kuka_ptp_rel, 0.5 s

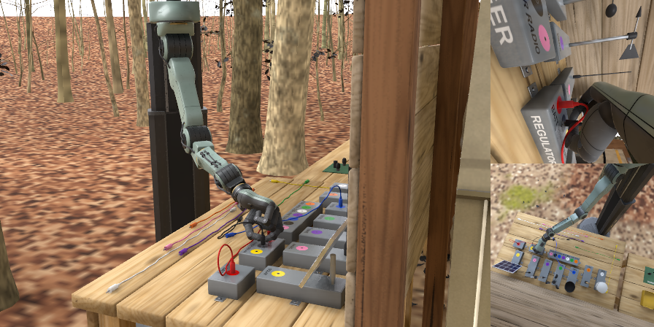R joints -12 29 56 26 -23 -81, 843 185 62, 71 -21 -67, 45 87 20, 0, tips 19 42 129, 24 67 133, 8 54 76, -13 51 68. Torso joints 688. Base. Camera 2248 -108 625, -96 17 -23, 18 98 -2

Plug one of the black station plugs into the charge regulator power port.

PTP_REL {A1 0.24, A2 0.46, A3 -2.00, A4 2.47, A5 1.21, A6 -2.64}
SET_base({forward -0.1, left 0.0, turn_left 0.04})
